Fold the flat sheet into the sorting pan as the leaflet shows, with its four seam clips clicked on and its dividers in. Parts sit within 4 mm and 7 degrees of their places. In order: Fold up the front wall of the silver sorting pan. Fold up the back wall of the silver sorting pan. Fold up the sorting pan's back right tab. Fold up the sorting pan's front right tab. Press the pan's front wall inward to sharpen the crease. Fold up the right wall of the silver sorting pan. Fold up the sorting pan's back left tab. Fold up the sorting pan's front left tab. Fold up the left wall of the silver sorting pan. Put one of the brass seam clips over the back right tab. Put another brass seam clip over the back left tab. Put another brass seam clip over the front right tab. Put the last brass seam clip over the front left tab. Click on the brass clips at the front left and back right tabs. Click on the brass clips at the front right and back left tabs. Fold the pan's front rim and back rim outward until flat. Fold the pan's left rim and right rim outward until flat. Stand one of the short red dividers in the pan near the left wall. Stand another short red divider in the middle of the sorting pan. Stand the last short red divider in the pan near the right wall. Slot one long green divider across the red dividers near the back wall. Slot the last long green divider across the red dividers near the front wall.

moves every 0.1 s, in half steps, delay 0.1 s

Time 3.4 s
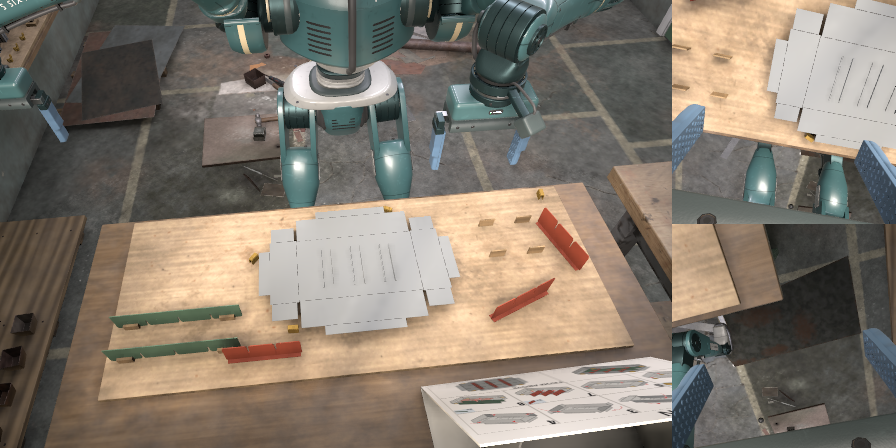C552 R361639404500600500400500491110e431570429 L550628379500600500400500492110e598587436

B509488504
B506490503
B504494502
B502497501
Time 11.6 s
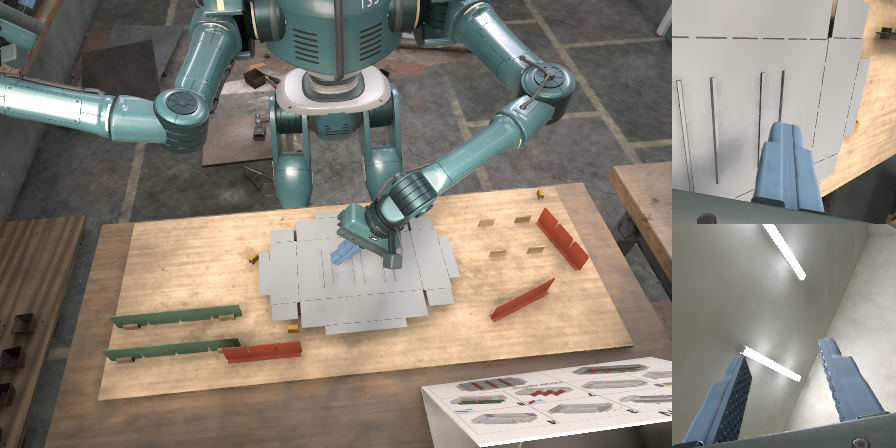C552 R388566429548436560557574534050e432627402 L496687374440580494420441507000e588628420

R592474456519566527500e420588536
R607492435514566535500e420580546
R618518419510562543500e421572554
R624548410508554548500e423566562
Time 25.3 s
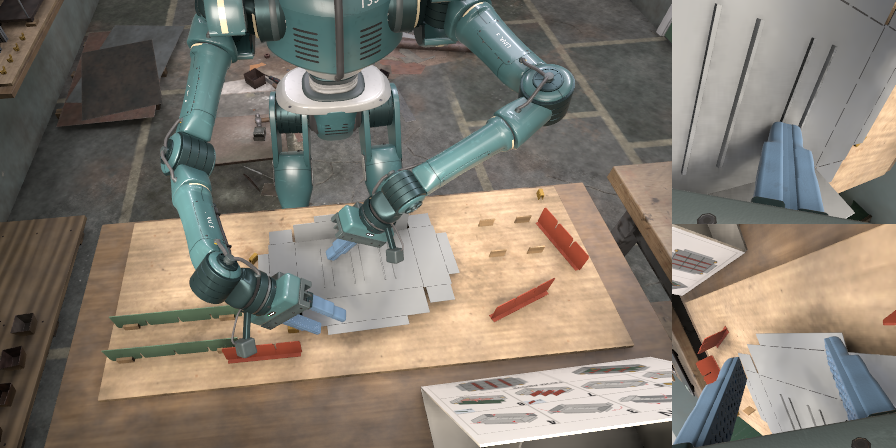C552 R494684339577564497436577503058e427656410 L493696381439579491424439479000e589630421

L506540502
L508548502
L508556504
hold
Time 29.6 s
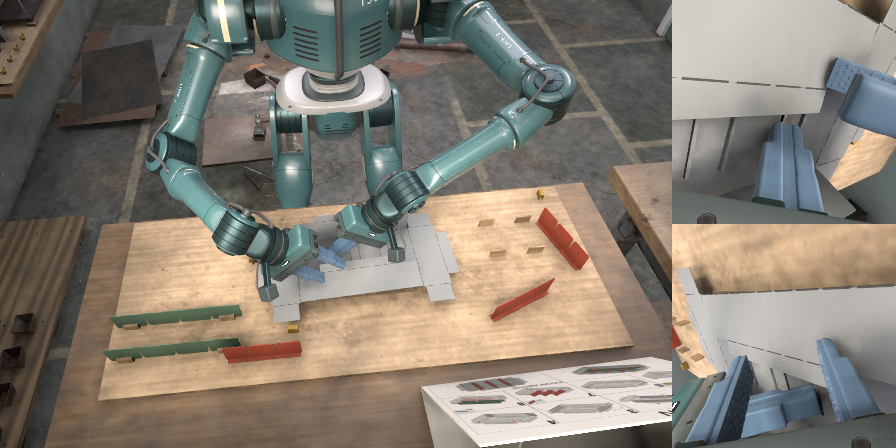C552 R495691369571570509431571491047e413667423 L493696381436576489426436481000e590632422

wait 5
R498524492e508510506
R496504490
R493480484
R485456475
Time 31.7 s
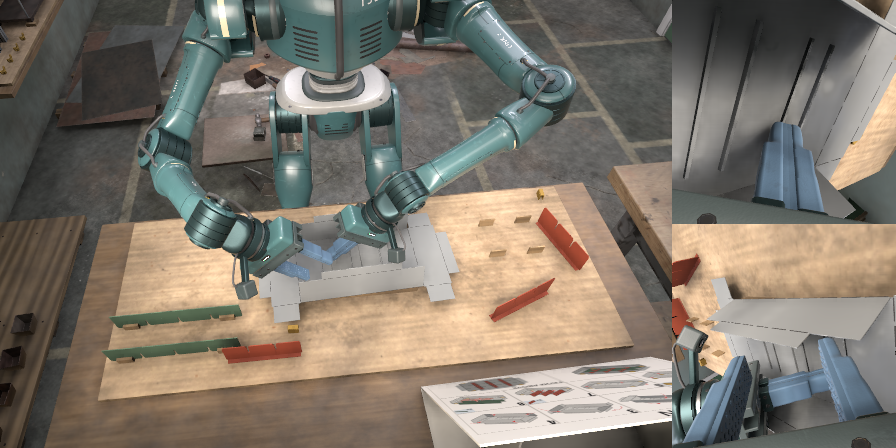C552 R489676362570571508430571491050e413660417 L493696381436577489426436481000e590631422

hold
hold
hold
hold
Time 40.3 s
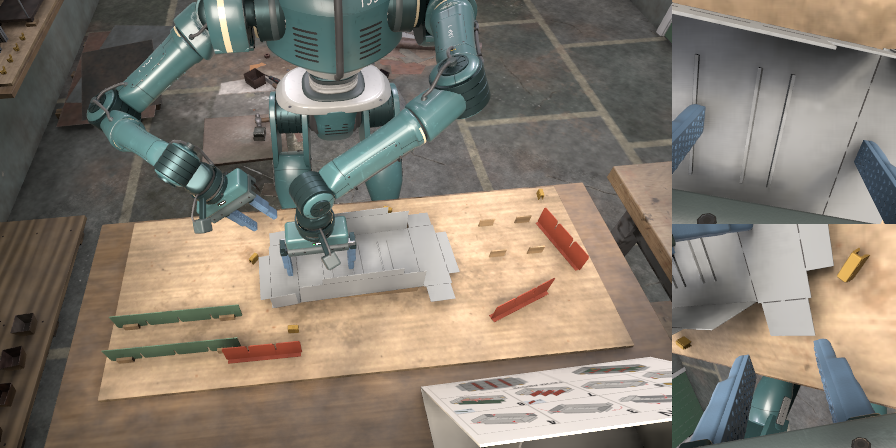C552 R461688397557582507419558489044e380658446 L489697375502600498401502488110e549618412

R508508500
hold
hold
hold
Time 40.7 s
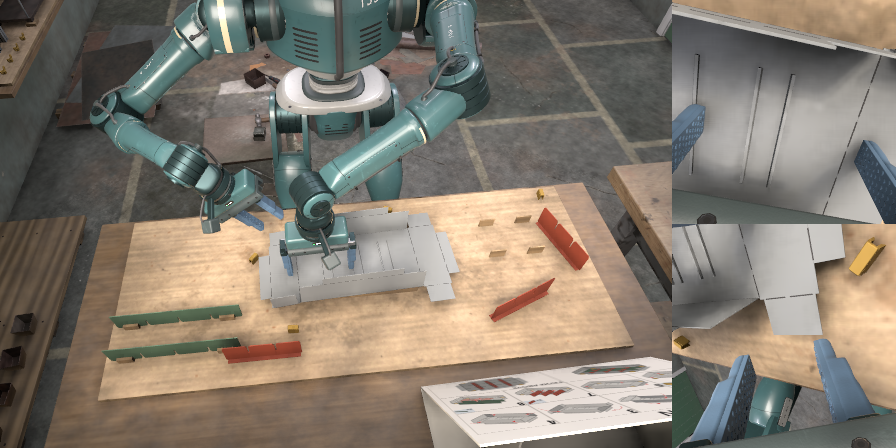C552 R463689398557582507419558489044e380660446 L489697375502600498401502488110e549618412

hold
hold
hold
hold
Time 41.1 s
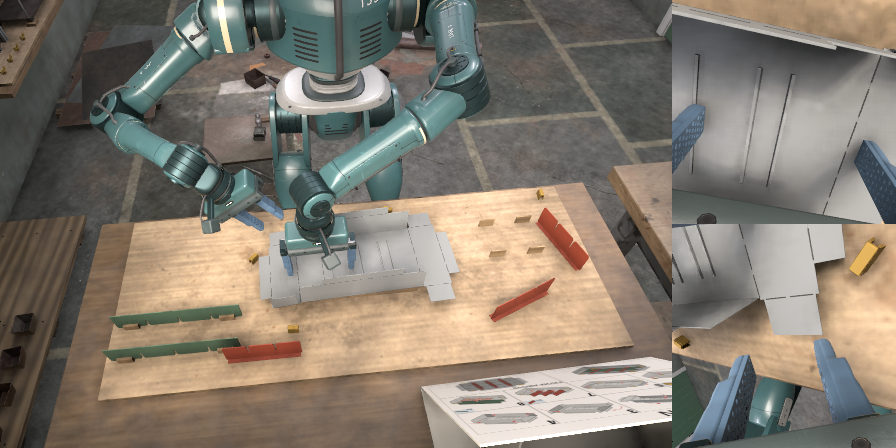C552 R463689398557582507419558489044e380660446 L489697375502600498401502488110e549618412

hold
hold
R500524496
R502542496
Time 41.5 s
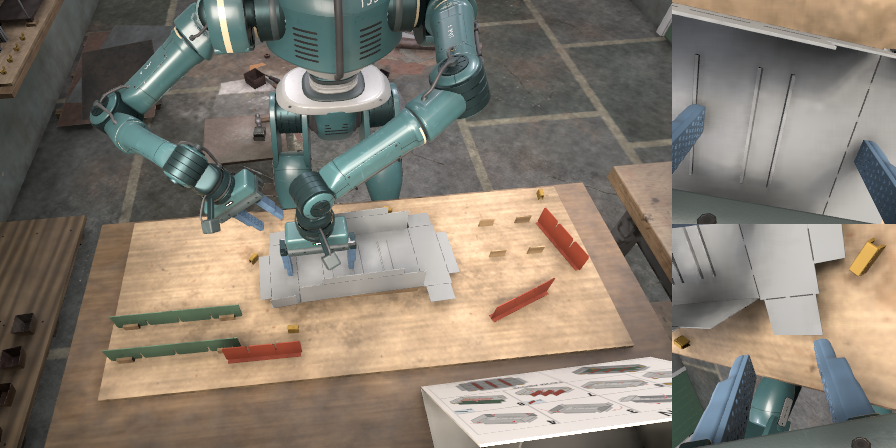C552 R463689398557582507419558489044e380660446 L489697375502600498401502488110e549618412

R508544496
R512532497500498500500
R516510499
R516492499502500500482
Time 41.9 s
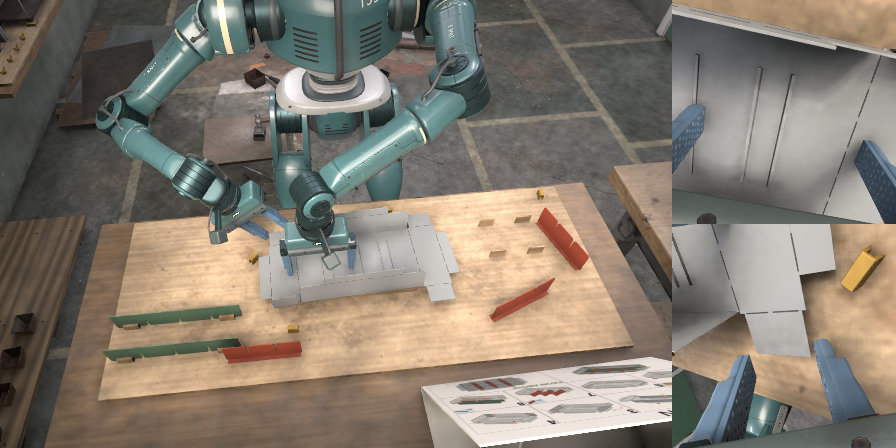C552 R465697398557582508419558488044e382663447 L489697375502600498401502488110e549618412

R506478494
R505468488
R509468476
R510474464
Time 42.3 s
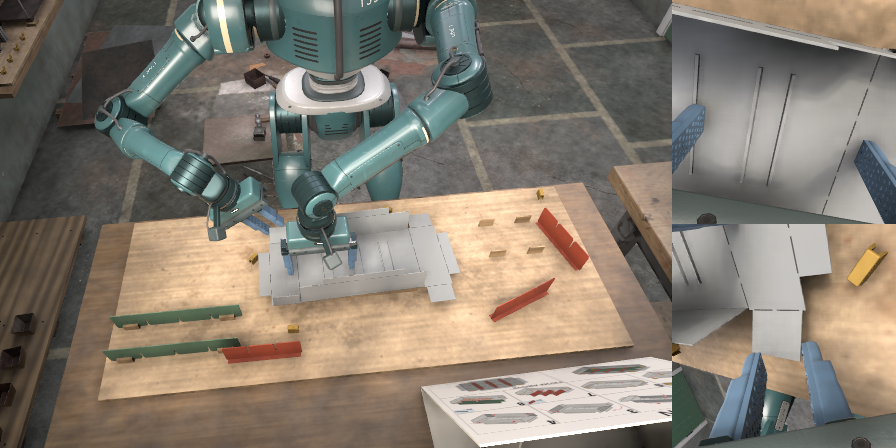C552 R464693398556582509418557489027e382662445 L489697375501600498401500489110e550618412

R512484457
R514490455496500498500
R516494455
R512498453
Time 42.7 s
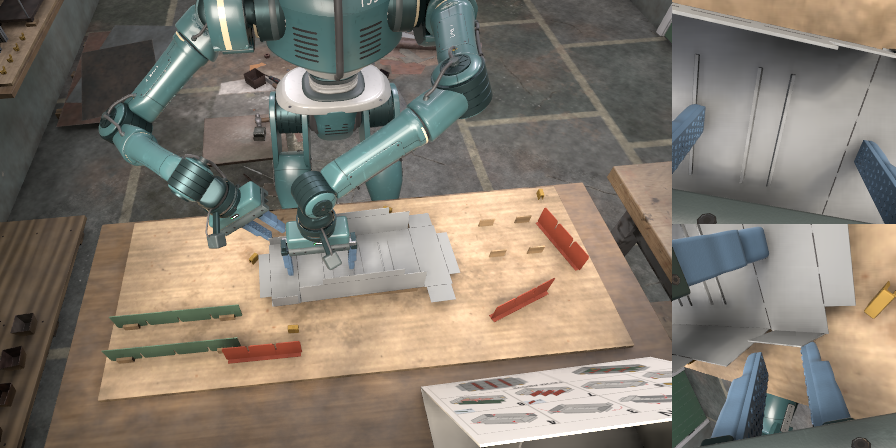C552 R466690390556582509418557489026e387662438 L489697375501600498401501489110e549618412

R510508456
R507520468
R507530480
R504536490
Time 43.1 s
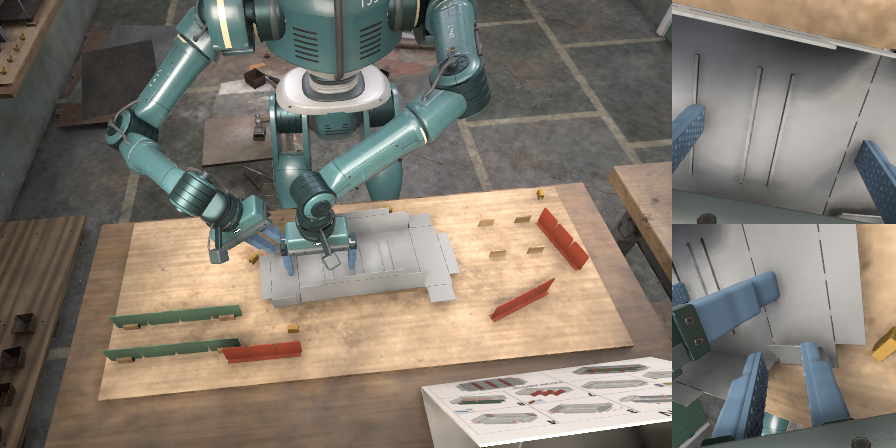C552 R468693384557582508419557488026e391664436 L489697375502600498401502489110e549618412

R502526496
R500510500502500500500
R494486502
R492464506502500500525 L502540504
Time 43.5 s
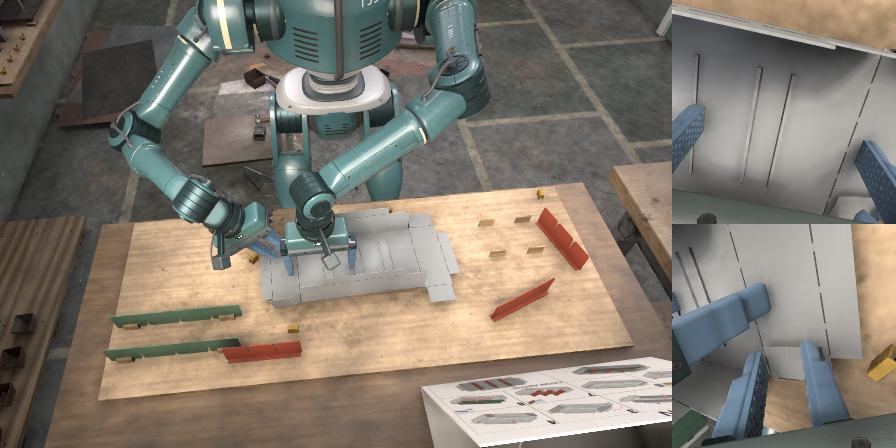C552 R468694384557582508419557488026e391664436 L489697375502600498401502489110e549618412

R494446508 L500518502
R501438512502500496500 L500496498
R523432523502500490500 L520482497
R544432534503500486500 L544474494
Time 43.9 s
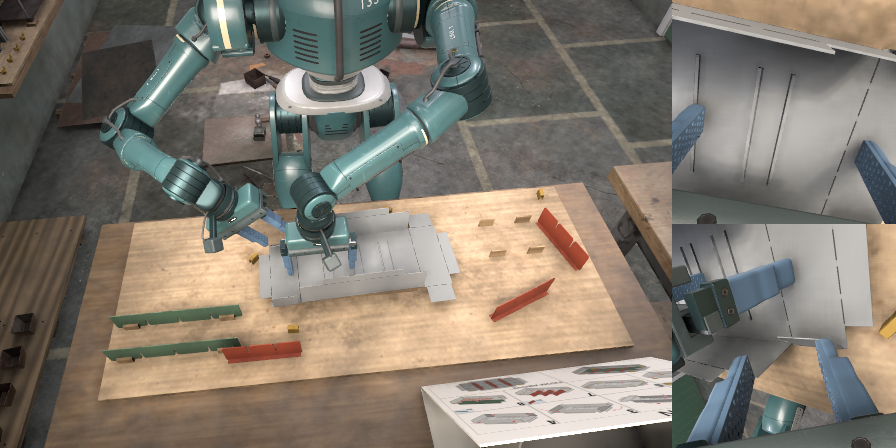C552 R468683386559580508420559489050e389661435 L490696375501600500401501488110e549618412

R564450545503498480500 L566482491500498504500e562478503
R572476551503498476500e518532511 L579496490e566482507
R570510551503500476500 L583502490
R562536545503500482500 L574504491
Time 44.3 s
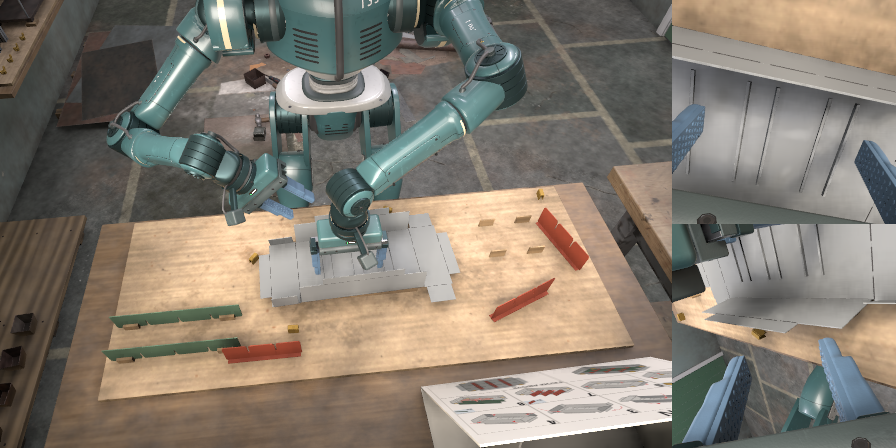C552 R484675397572569510432572490050e392666436 L507693372499600499401499487110e566613413

R546542534503500488500 L546514494
R531536521502500492500 L518524499
R514522511 L504526500
L500522500
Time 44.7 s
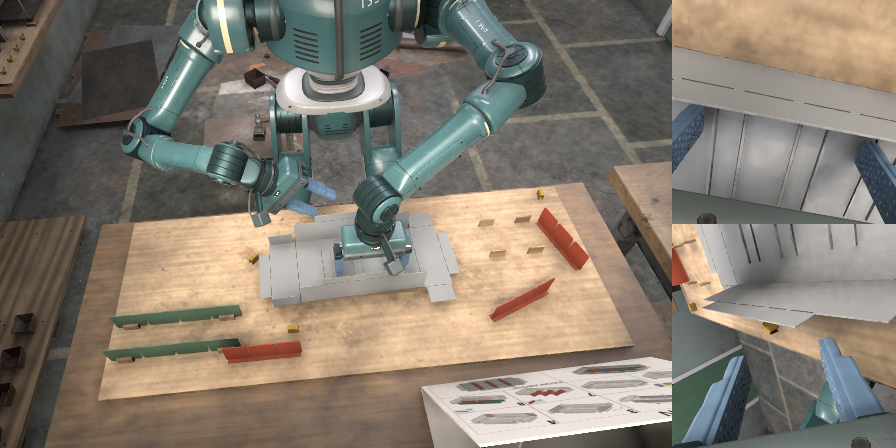C552 R491682403576564511436577491050e394671440 L514697372499600499401499487110e571615414

L500520502
L502528504
L504536504
L504542506
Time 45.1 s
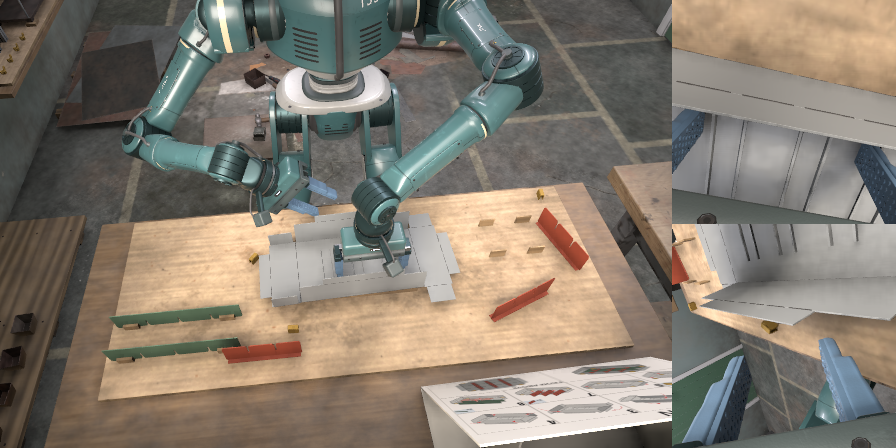C552 R491682403576564511436577491050e394671440 L514697372500600499401500487110e570615414

L506544506
hold
hold
hold
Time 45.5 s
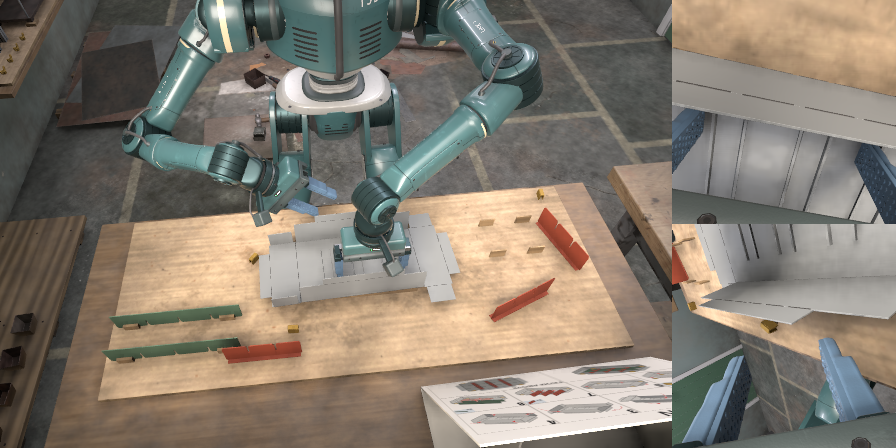C552 R491682403576564511436577491050e394671440 L514697372500600498401500487110e570616414

hold
hold
R502500492
R503498478500500506500
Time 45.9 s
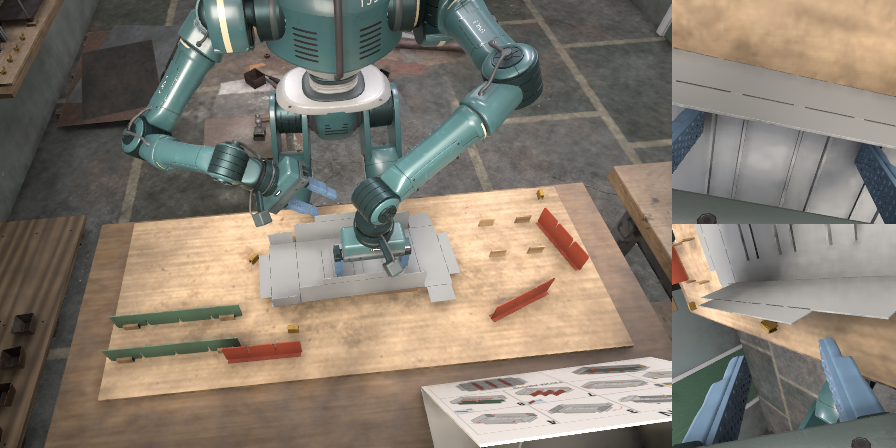C552 R491682403576564511436577491050e394671440 L514697372500600498401500487110e570616414

R506494464500502510500
R506488456498502510500
R504488456500502510500
R504492456
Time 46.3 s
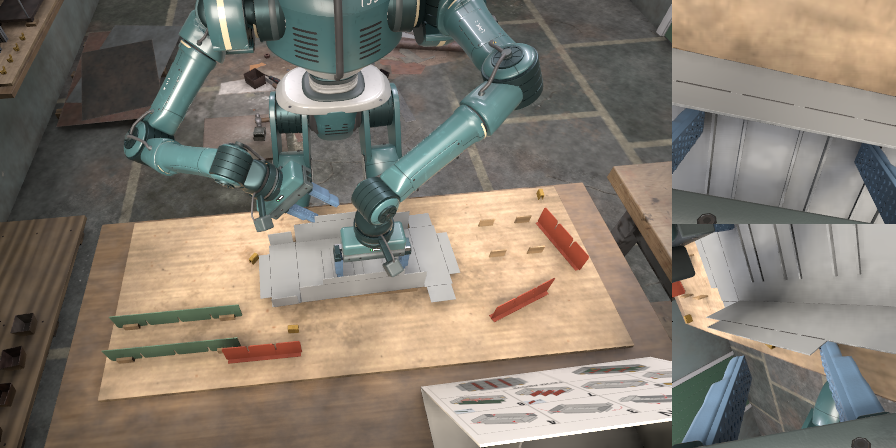C552 R492680396572569510431572491051e398669435 L514697372500600498401500487110e570616414

R504496452
R502512456498500500500
R500524458
R500534464
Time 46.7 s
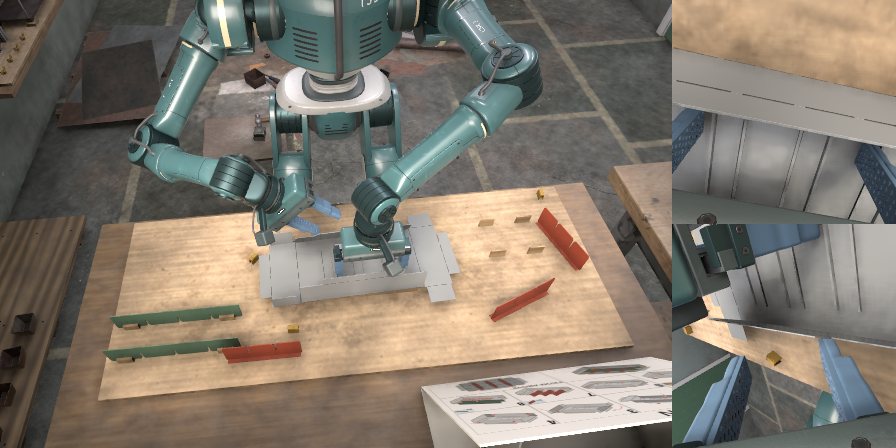C552 R493681388571570510431572491050e402668429 L514697372500600498401500487110e570616414

R497542470
R497548480
R497552486
R496552492
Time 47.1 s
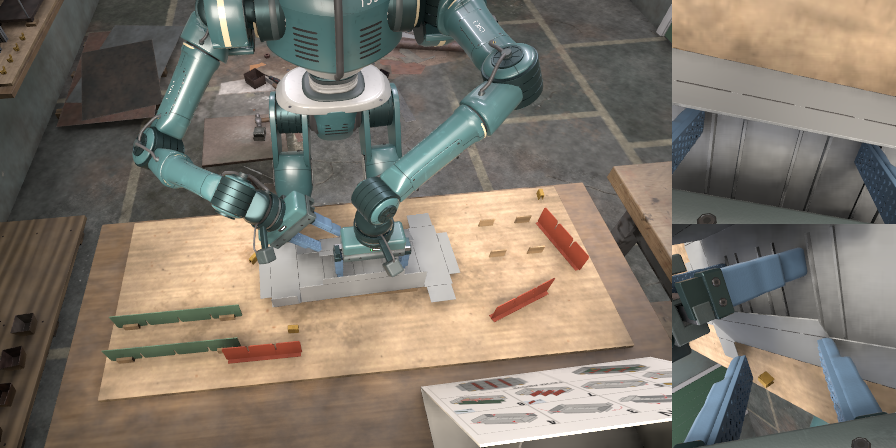C552 R493687383571569509431572490049e404669429 L514697372500600498401500487110e570616414

R496548496
R496536498
R496528500
hold
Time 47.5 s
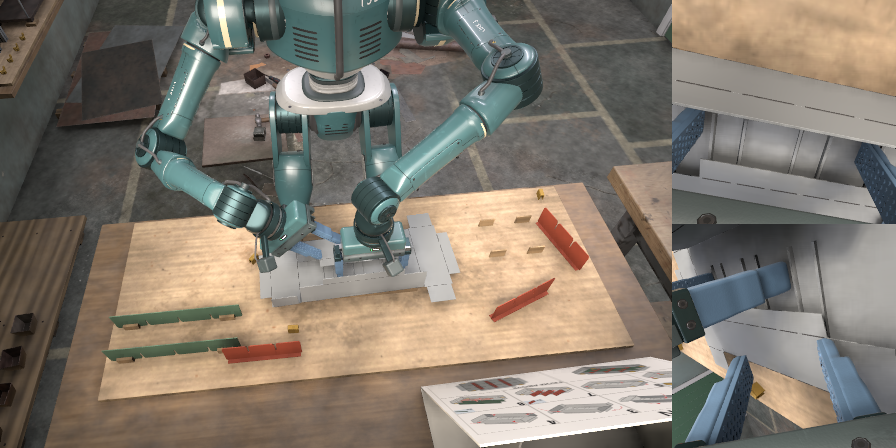C552 R493691382572569508432572489048e404671430 L514697372500600498401500487110e570616414

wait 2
R496522502
R494502504
R490480508
R481458511
R475446513502500502494
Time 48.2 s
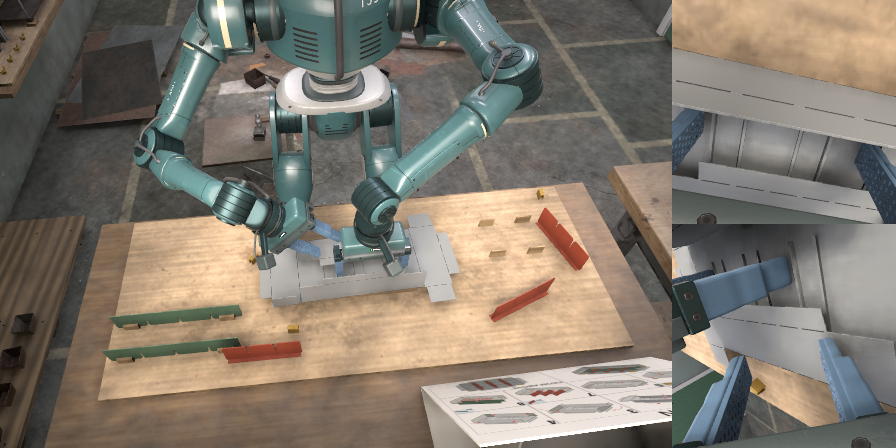C552 R491687384571570509430571490050e402668430 L514697372500600499401500487110e570616414

R460454508
R442472499502500502500e467484514
R429504477502500506500
R424532454500500508500
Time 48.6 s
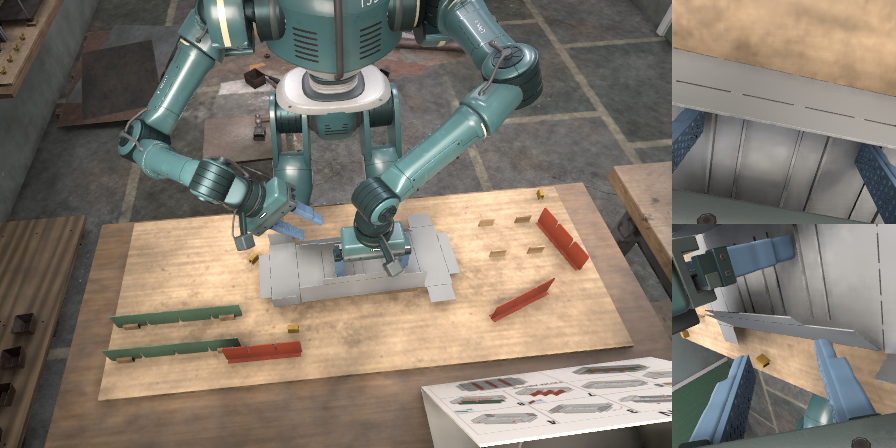C552 R481678385570571509429570491044e395664432 L514697372500600498401500487110e570616414

R423544444500500508500
R424544446500500508500
R438536455500500506500
R456526466500500504500
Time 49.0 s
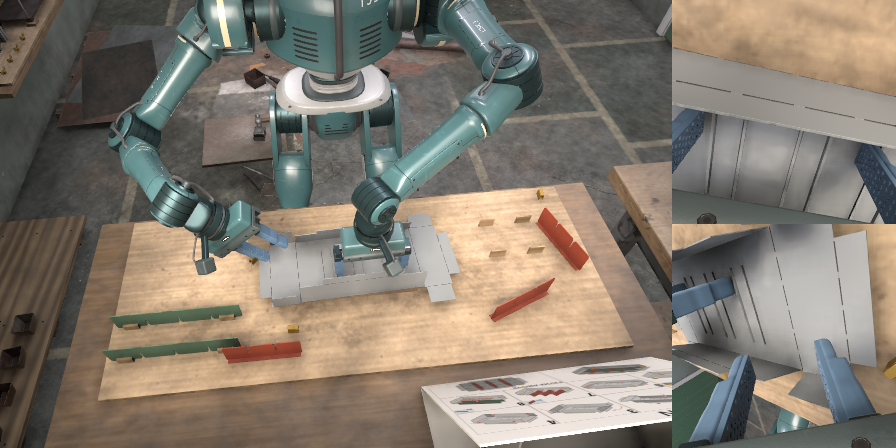C552 R465686376566575508426566490044e392662433 L514697372500600499401500487110e570616414

R477516481
R494508492
hold
hold
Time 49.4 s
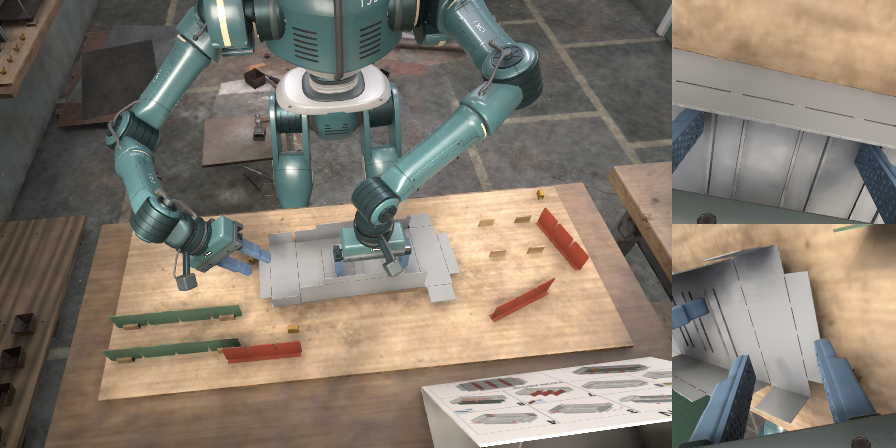C552 R459689372565576508425565490044e392662433 L514697372500600498401500487110e570616414

hold
hold
hold
hold
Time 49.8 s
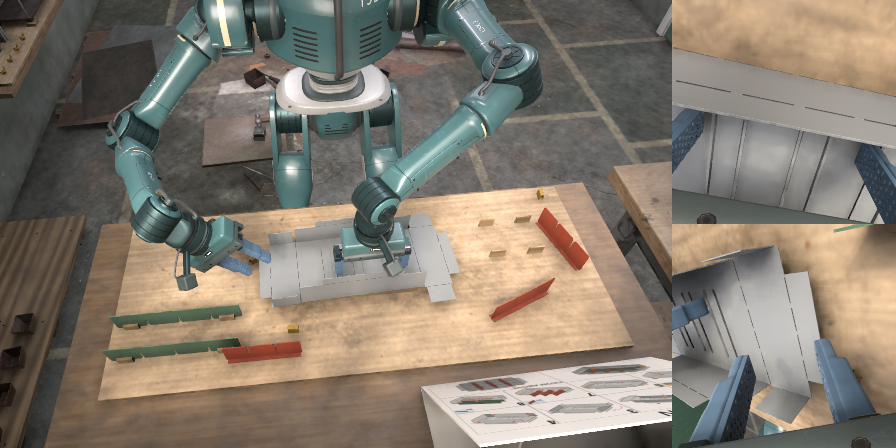C552 R459689372564576508425565490044e392662433 L514697372500600498401500487110e570616414

hold
hold
hold
hold
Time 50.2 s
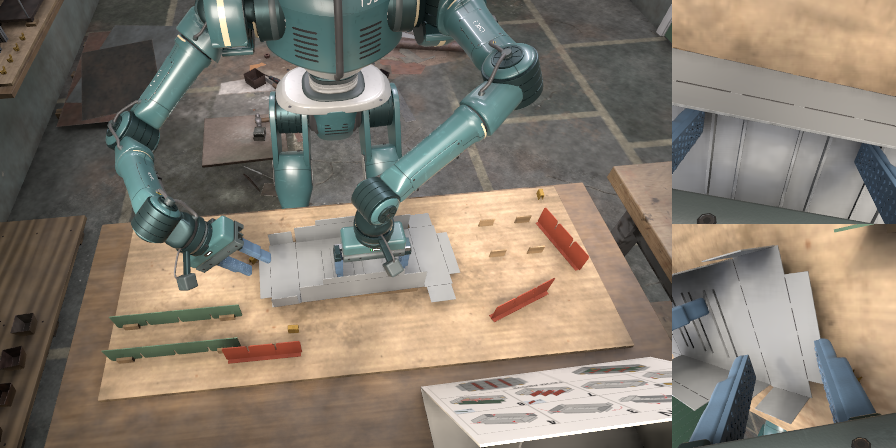C552 R459689372564576508425565490044e392662433 L514697372500600499401500487110e570616414

hold
hold
R504522494
R506540494
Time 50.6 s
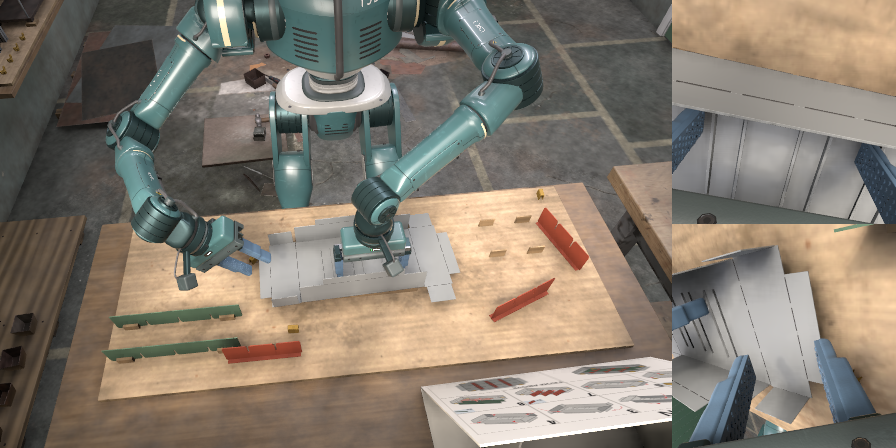C552 R459689372564576508425565490044e392662433 L514697372500600499401500487110e570616414

R512542497
R516534495
R520516497
R520496499
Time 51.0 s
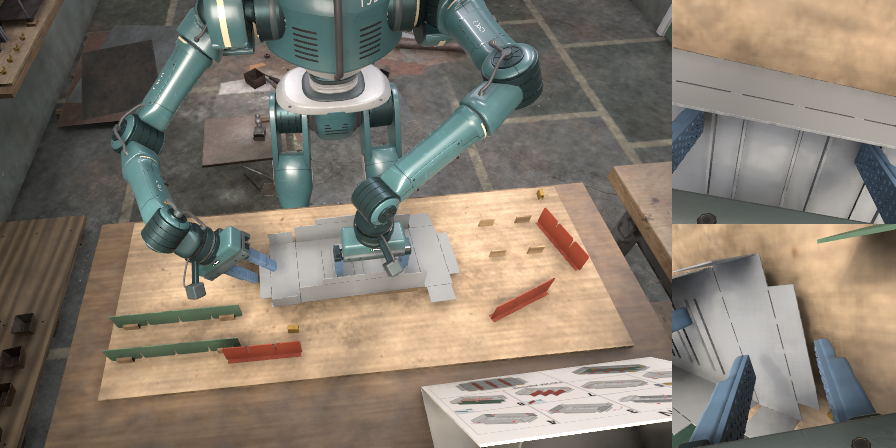C552 R462697371564576508425565490044e395665433 L514697372500600499401500487110e570616414

R516478499
R512464499500500500495
R518462499500500502500
R528464501500498506500 L504544506
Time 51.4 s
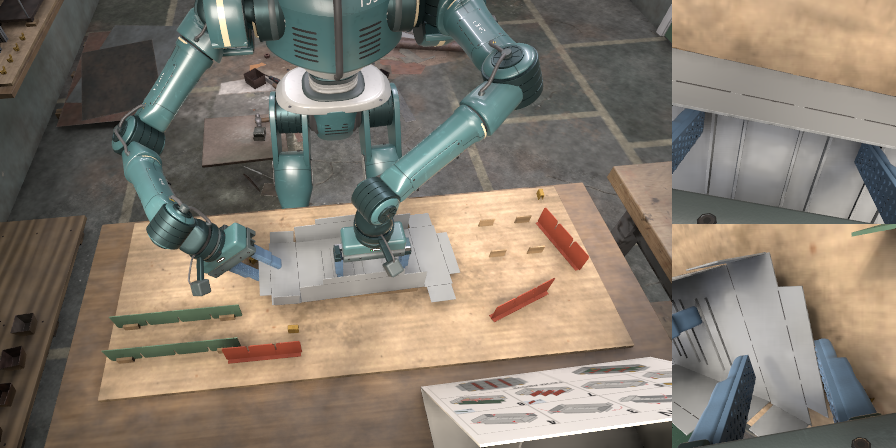C552 R464692372563577508424564490041e395663431 L514697372500600499401500487110e570616414

R538470502499500514500
R544478502497500520482
R544490502497500524500
R538500502497500530481
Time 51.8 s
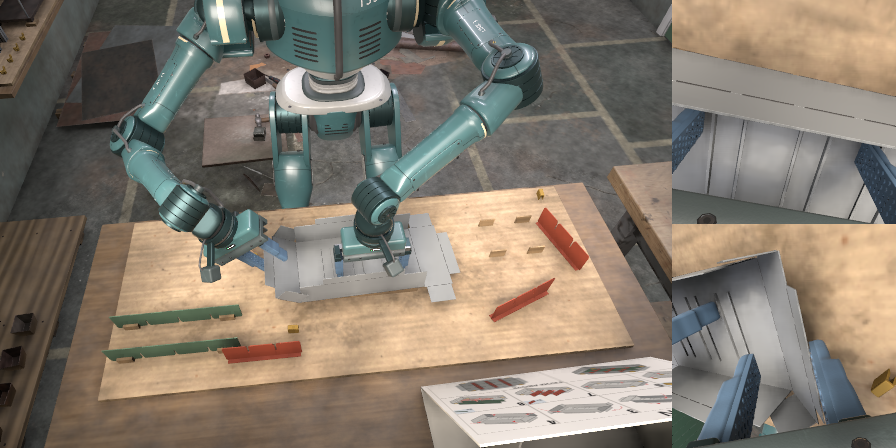C552 R469686372552585506415552489028e399659425 L514697372500600499401500487110e570616414

R532508502496500532500
R530512501496500532500
R528520499496500534500
R524520499494500534492
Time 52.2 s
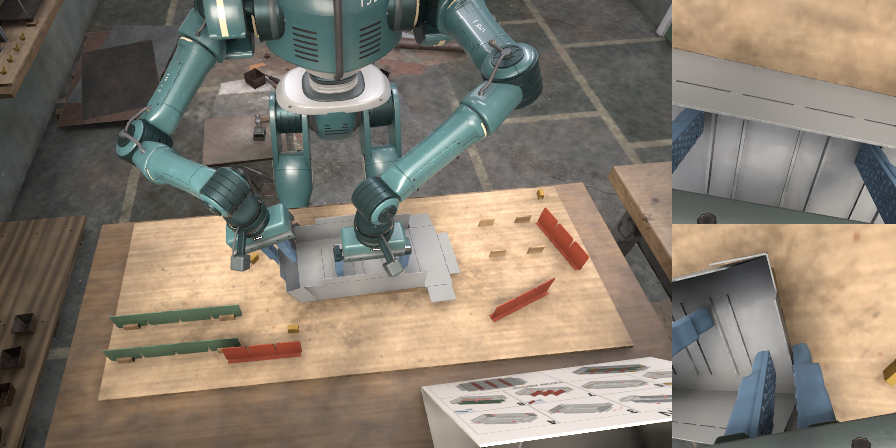C552 R474686373532595504406532488015e405656419 L514697372500600499401500487110e570616414

R518522499494500534500
R516526499496500532500
R512530499497500522500e529490483
R506530498497500514500e510492492
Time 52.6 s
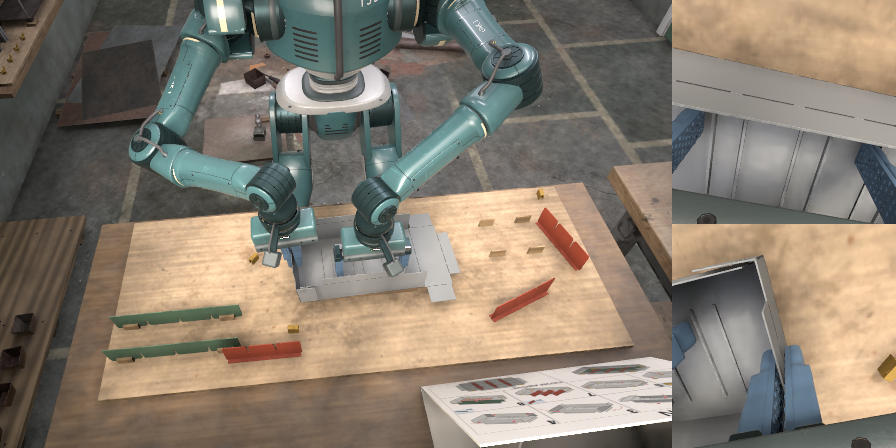C552 R477690373506600501401506487004e414653413 L514697372500600498401500487110e570616414

R500532496
R498530496502500502500
R498522498502500502500
R502512498
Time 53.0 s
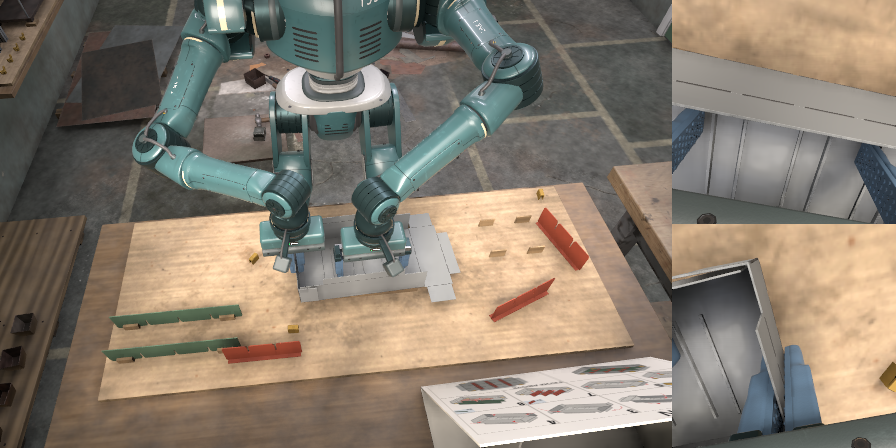C552 R477695373499600500401499487004e415652412 L514697372500600498401500487110e570616414

R502512498
R502518498
R502520498
R502520498
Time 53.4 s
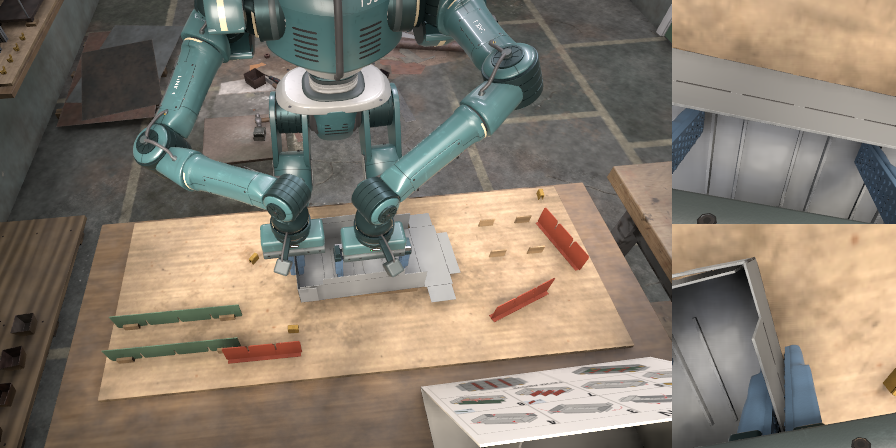C552 R477698373499600500401499487004e415653413 L514697372500600498401500487110e570616414

R502522498
R502528500
R502534500
R500540500
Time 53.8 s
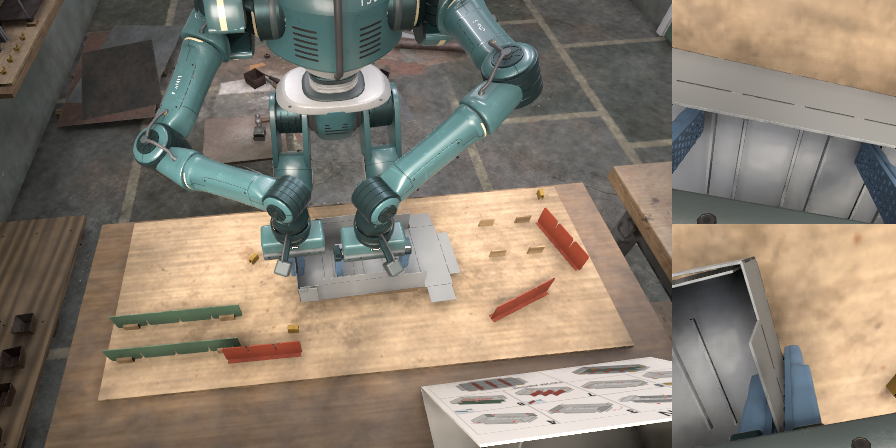C552 R477698373500600500401500487003e415653413 L514697372500600498401500487110e570616414

hold
hold
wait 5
R500520498
R500502496502500502540
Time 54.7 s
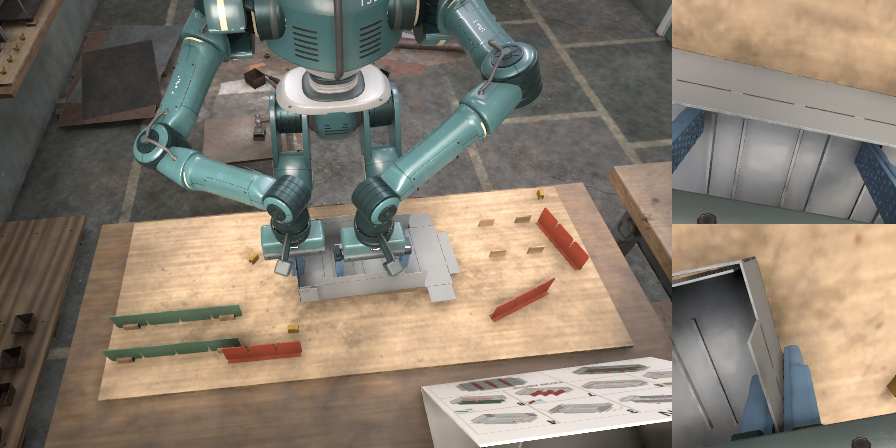C552 R477698373500600499401500487003e415654413 L514697372500600498401500487110e570616414

R500486496500500502540
R498472494500500500539 L504540506
R494462494e492474492 L502522504
R494456496e486460489 L500496500502500504460
